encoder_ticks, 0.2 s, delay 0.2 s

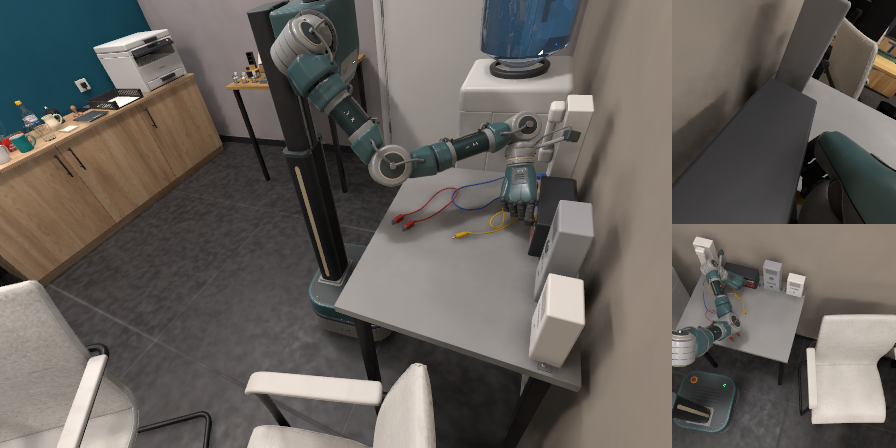R joints 37 13 -38 73 -8 -108 123, 601 -187 29, 24 -3 -97, -10 -99 1, 0, tips 13 38 104, 18 57 108, 6 45 63, -10 43 55, -22 42 50. Torso joints 750. Base. Camera 473 -906 624, -38 67 -64, 92 36 -17
2468,2194,1611,2878,1953,825,3448,0,13,38,104,18,57,108,6,45,63,-10,43,55,-22,42,50,750,0,0,2048

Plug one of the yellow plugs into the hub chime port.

2477,2196,1601,2873,1962,834,3453,0,21,58,91,24,34,91,7,45,63,-10,43,55,-21,42,51,750,0,0,2048
